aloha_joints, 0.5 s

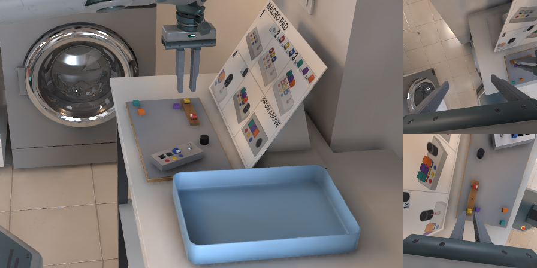R joints 102 0 -118 65 -66 71 137, 692 52 65, 0 0 -100, -98 -19 0, 22. L joints 103 41 -90 79 98 -100 39, 690 313 230, 0 0 -100, 0 -100 0, 128. Torso joints 637. Camera 540 -1495 868, 11 85 -52, 99 -10 5
[1.800, 0.710, -1.577, 1.382, 1.712, -1.742, 0.684, 1.00, 1.781, -0.008, -2.064, 1.134, -1.152, 1.231, 2.394, 0.18, 0.637]

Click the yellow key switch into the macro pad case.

[1.800, 0.711, -1.577, 1.382, 1.713, -1.742, 0.683, 1.00, 1.777, -0.019, -2.070, 1.118, -1.146, 1.230, 2.447, 0.18, 0.637]
